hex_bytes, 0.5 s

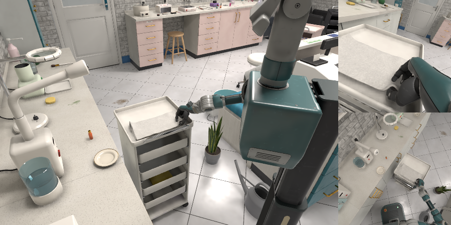R 45 782 1042, -42 90 -13, -51 -11 85, 11, tips 15 27 124, 16 63 125, 6 43 71, -10 41 63, -22 40 57. Camera 1610, -1 57 82, 100 1 0

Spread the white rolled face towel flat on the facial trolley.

80482E7F9800800800FFF8048547F18067A67F38027FE7C07FF80D7C480380A7D0
